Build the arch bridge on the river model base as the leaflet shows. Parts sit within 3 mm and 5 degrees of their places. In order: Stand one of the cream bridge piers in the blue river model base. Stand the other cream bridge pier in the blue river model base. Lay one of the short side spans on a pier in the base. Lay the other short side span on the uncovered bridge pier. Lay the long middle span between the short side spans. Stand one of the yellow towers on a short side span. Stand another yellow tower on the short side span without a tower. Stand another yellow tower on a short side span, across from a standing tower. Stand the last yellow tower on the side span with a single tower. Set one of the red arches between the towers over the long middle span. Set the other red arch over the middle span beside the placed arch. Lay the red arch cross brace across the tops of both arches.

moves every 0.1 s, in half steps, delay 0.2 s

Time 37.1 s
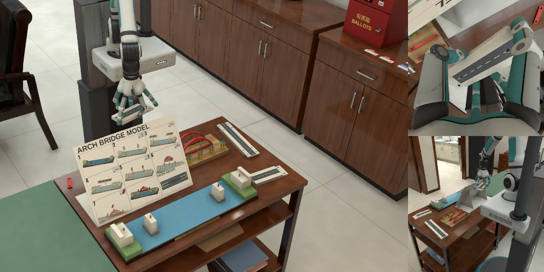C536 R445756651499600499416500555064t500460646i591471644m523533646r477533646l404469642e425632729

R610448464502412499500
R616470456501412498500
R619494451499412498500i498500501m494486495r506488496
R618512447499412498500
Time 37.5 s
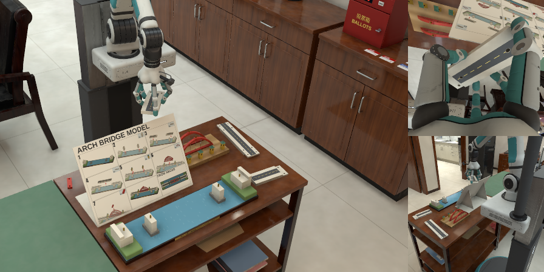C536 R468744644499600500400499493064t500460646i591471644m523533646r477533646l404469642e430634725

R613530445499412498500
R608542442499412498500
R603554441499412498500
R599560440499412498500
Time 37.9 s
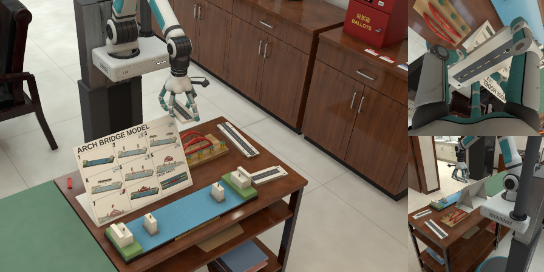C536 R489748634499600500420499440064t500460646i590470645m523532646r477533646l404469642e440639713

R594568440499412498500
R591574441499412498500
R584580441499412498500
R580584442499414498500
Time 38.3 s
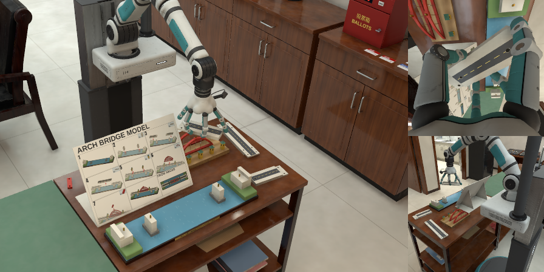C536 R513764620499600500480500402064t500460646i590470645m523532646r477533646l404469642e458658694

R573590444499416498500
R566592448499418496500
R555594454499434496500
R543592462498454499500
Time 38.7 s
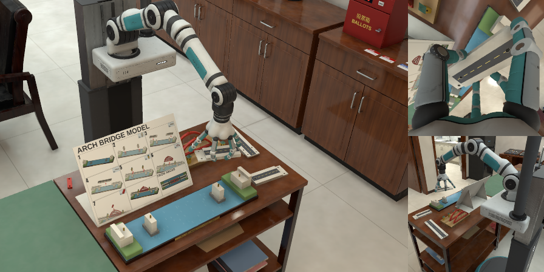C536 R529782608499600501541501409064t500460646i590470645m523532646r477533646l404469642e470682682

R526576475498474499500
R511554488t500516495m495486496r505487496
R501528496
R496510501499500498500
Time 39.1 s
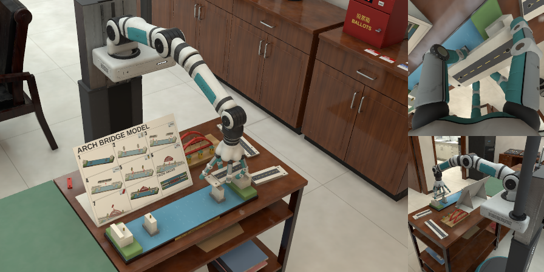C536 R536797603499600500560501420064t500460646i590470645m523532646r477533646l404469642e475700678

hold
hold
hold
hold
